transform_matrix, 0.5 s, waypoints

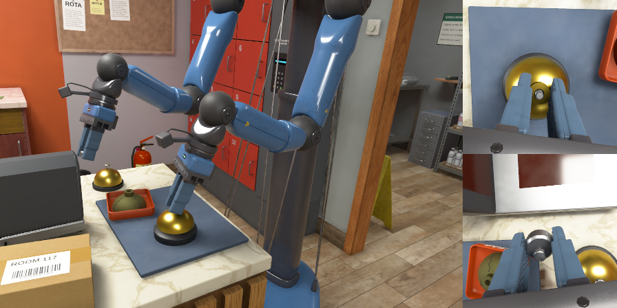R 638 -139 129, 40 5 -91, -12 -99 -11, 28. L 581 143 82, 36 -16 -92, -39 -92 0, 21. Base. Camera 1002 669 442, -70 -63 -33, -68 73 6
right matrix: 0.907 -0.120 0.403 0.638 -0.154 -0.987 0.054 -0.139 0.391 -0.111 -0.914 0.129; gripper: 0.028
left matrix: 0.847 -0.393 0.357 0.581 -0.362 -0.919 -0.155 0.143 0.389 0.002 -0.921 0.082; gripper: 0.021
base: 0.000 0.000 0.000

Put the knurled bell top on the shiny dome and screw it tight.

right matrix: 0.907 -0.120 0.403 0.632 -0.154 -0.987 0.054 -0.109 0.392 -0.111 -0.913 0.128; gripper: 0.017
left matrix: 0.847 -0.393 0.358 0.581 -0.361 -0.920 -0.155 0.143 0.390 0.002 -0.921 0.082; gripper: 0.062
